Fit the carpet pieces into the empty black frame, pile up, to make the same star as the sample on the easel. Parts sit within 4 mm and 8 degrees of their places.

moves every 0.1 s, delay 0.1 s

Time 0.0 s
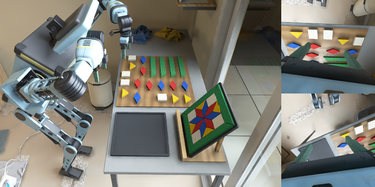C542 R447689501500600499520501598110e432646428 L477702577500600500521500598110e438640643

hold
B503498495
B510494482
B520489464
B529483449
B534479439
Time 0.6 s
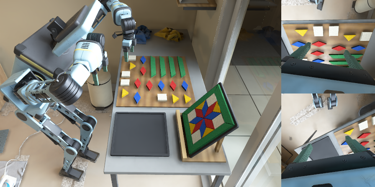C542 R449689491500600499527501596110e430646421 L485702564500600500528500596110e447641635

B536478435
B535479436
B531481443
B524485455
B515491472
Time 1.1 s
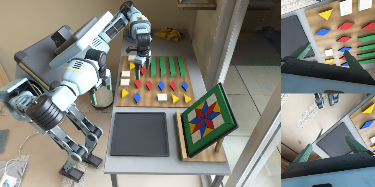C542 R453689456499600500548500588110e418646392 L504702519500600501549499587110e484640597

B506497489
hold
hold
hold
hold
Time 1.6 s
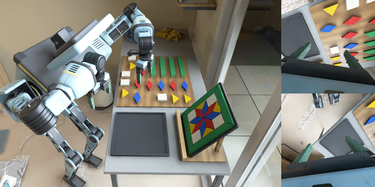C542 R453689452499600500551501586110e414646387 L506702513500600500552500586110e491640588

hold
hold
R499500500 L500500501500501500460
R497500496 L501501506500503500460
R493500491500501500500 L503502514500506500460
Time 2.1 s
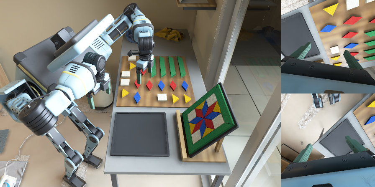C542 R453689451499600500551501586110e414646387 L506702513500600500553500585102e491641588

R487500483500502500500 L505504528500511500460
R481500475500503500500 L507508540500514500469
R477500471500503500500 L509511546500515500500
R476499470500503500500e468506478 L509514548500516500500
R477499470500503501500e467505480 L509517548500516500500
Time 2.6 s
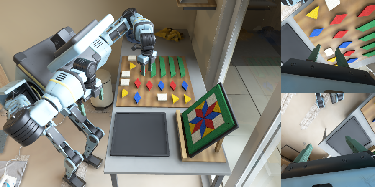C542 R444689439500600500555500584110e405649378 L510706531500600500570500571049e487653603

R477500470500503501500e466507481 L509518548501516500500
R477500470500503500500e465509482 L510520548501516500500
R476500469500503500500e464511484 L510521548501516500500
R476500469500503501500e463511486 L510523549501516500500
R477500470500503501500 L510524549501516500500e476552511
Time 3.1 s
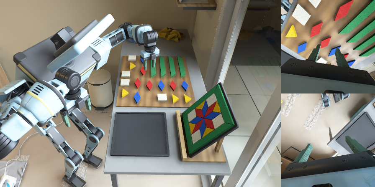C542 R431689423500600500560500580110e385654367 L515716557500600499588500547049e478683619

R477499470499503500500 L510526548501515500500e473536511
R477500469499503500500 L510527549501515500500e470524512
R476500469500503500500 L510527550501515500500e469513513
R477500470500503500500 L510527550501516499500e471503512
R478500471500503501500 L510522549501516499500e476495511
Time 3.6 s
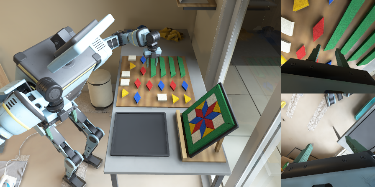C542 R418689407500600500564500577110e364661362 L520730583499600499598501521049e463702625

R479500472499503501500 L510514545501515499500e483493508
R484500479 L508507534501512500500e491496504
R490500487500501500500 L505501521500509499500e495498502
R496500494500501500500 L503500510e497500501
L501500503
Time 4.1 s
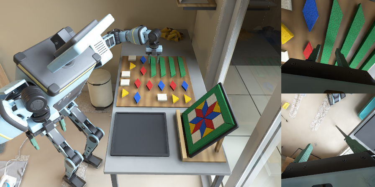C542 R410689396499600500567500574110e350667362 L524735601500600499600500498049e455700628

L501499500501500500500
hold
L500502500
L500511500
L500520500500499500500
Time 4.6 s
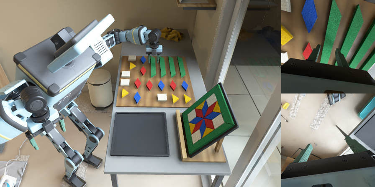C542 R410689396499600500567501574110e350667362 L524736601500600500600500498049e455700628

L501518500
L500511501
L500505500
L500502500
hold
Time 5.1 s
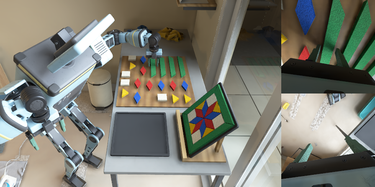C542 R410689396499600500567501574110e350667362 L524743601500600500600500499049e453701628

hold
L500500500500500500494
hold
L500500500500500500494
hold
L500500500500500500494
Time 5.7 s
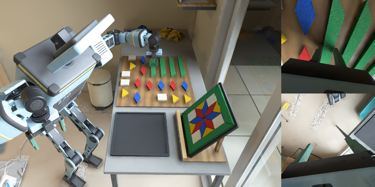C542 R410689396499600500567501574110e350667362 L524743601500600500600500499037e453701628

hold
L500500500500500500494
hold
L500500500500500500494
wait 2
L500490499
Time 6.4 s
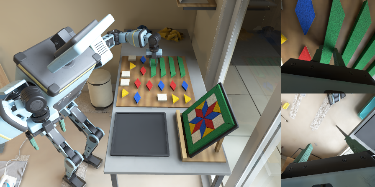C542 R410689396499600500567501574110e350667362 L524743601500600500600500499034e453701628

L499480496
L498476489
L496477482
L494479471
L491482461
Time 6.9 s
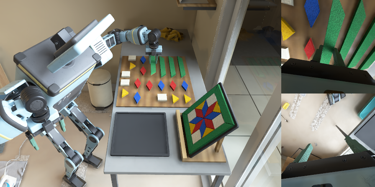C542 R410689396499600500567501574110e350667362 L523732596500600500600500499034e456700628

L489485453
L488488450
L489490451
L490493455
L491497463
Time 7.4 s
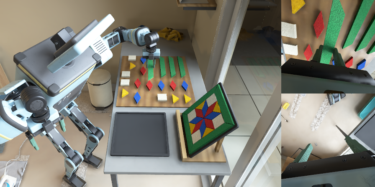C542 R410689396499600500567501574110e350667362 L517725571501600501600499499034e466694625

L493499473
L496500485
hold
hold
hold
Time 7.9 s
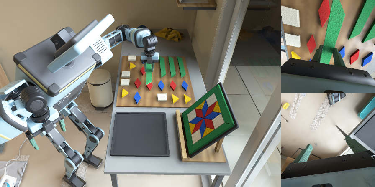C542 R410689396499600500567501574110e350667362 L515725561500600501600500499034e472689622

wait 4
L500500499
L500501498
L500501497
L500501497
L500501497499501501500
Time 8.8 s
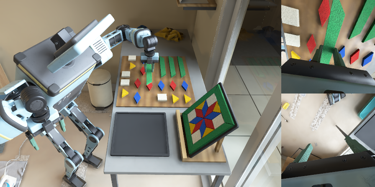C542 R410689396499600500567501574110e350667362 L515725560500600500600500499034e472688622

L499501497
L499501496e502502498
L499501495500501500500e503504497
L500500495499501500500
L500500495
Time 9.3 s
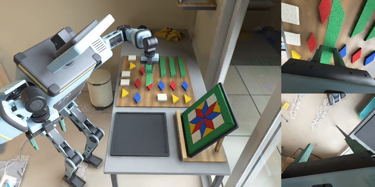C542 R410689396499600500567501574110e350667362 L514726558499600500600501497034e474689621

L499501495499501500500e502500498
L499501494e504501496
L500501494500501500500e504501497
L500500494e505501496
L500500494499501501500e504501497
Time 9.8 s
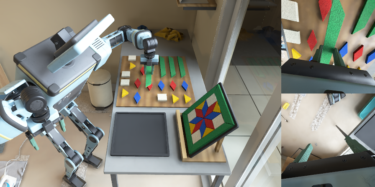C542 R410689396499600500567501574110e350667362 L514726555499600498600501496034e475689620

L499500494e503500498
L499500495500501500500e503499498
L499500495e503499498
L500499495500501500500e504500497
L500499495500501500500e504497497
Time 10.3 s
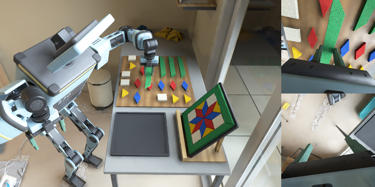C542 R410689396499600500567501574110e350667362 L514726552499600498600501494034e477688619

L500500495e504497497
L499499496500501499500e503498497
L499499496e502497498
L500499497e503497497
L500499497501500500500e503496499
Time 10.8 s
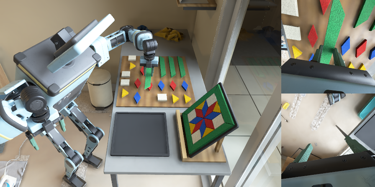C542 R410689396499600500567501574110e350667362 L513726550499600498600500492034e479687618

hold
L499499499e502497498
L499499499e501497500
L500499499501499499500e502496501
L500499500e501496501
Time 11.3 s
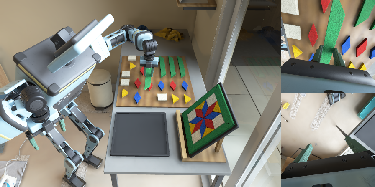C542 R410689396499600500567501574110e350667362 L513725549499600499600500492034e480685617

L499499500e500497501
L499499500e500498501
L499499500500499500500e500498501
L500500501e499497502
L500500501500499500500e499497502
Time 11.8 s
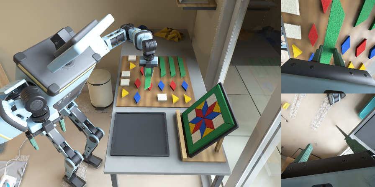C542 R410689396499600500567501574110e350667362 L513725548500600500600500493034e480684617

L499500501501499500500e499498502
L499499501501499500500
L500500501500499500500
L500500501500498500500
L499500501
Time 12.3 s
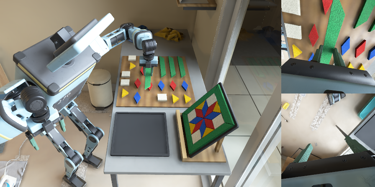C542 R410689396499600500567501574110e349667362 L513725549500600501600500495034e480683617

L499500501500499500500
hold
L499500501500499500500
L499501502
Le498500501
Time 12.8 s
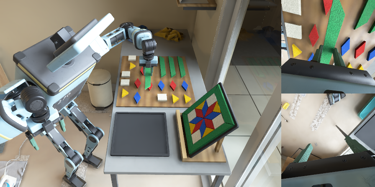C542 R410689396499600500567501574110e349667362 L512725549501600501600500498034e479682618

L499500500499499500500
hold
L500500501
hold
hold
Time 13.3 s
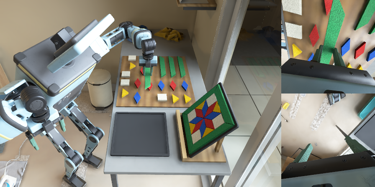C542 R410689396499600500567501574110e350667362 L512725550501600500600499499034e478681618

hold
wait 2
L497500493
L494500485
L489501471500500501500
L484502459
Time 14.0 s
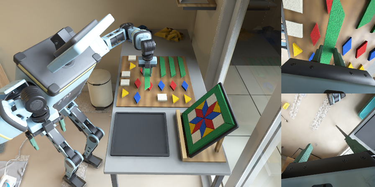C542 R410689396499600500567501574110e350667362 L511725547501600500600499499034e480684617

L482503453e536536457
L481504451e534519455
L481504451e531507456
L481505451500500500500e529500454
L481505451e526493454
